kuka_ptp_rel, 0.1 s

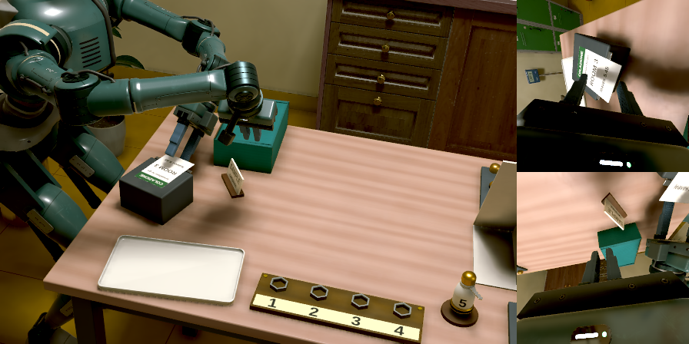R joints 106 47 -99 65 -52 85 111, 562 -263 176, 3 53 -85, -100 5 0, 13. L joints 76 -10 -74 66 -80 67 -134, 395 -254 91, -28 -65 -71, 27 65 -71, 54. Torso joints 279. Base. Camera 781 -1567 977, -13 82 -56, 98 18 4

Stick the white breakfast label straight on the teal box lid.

L: PTP_REL {A1 -0.01, A2 -0.01, A3 0.01, A4 -0.02, A5 0.03, A6 0.04, A7 -0.06}
L: GRIP(20.2)
